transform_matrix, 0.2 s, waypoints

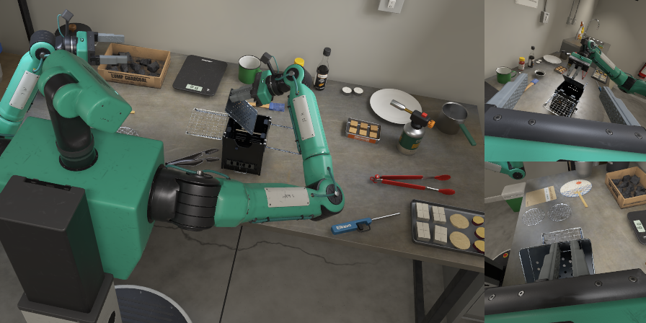R 598 -249 255, -1 87 -50, 100 2 0, 17. L 531 78 410, 38 -92 -11, -91 -40 12, 110. Camera -638 -423 1328, 67 7 -74, 18 -98 7
right matrix: -0.009 1.000 -0.015 0.598 0.499 0.018 0.866 -0.249 0.866 0.001 -0.500 0.255; gripper: 0.017
left matrix: 0.152 -0.911 0.384 0.531 -0.058 -0.396 -0.916 0.078 0.987 0.117 -0.113 0.410; gripper: 0.110

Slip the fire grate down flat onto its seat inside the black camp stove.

right matrix: -0.010 1.000 -0.014 0.596 0.503 0.017 0.864 -0.261 0.864 0.002 -0.504 0.231; gripper: 0.000
left matrix: 0.151 -0.911 0.384 0.532 -0.058 -0.396 -0.916 0.078 0.987 0.116 -0.112 0.411
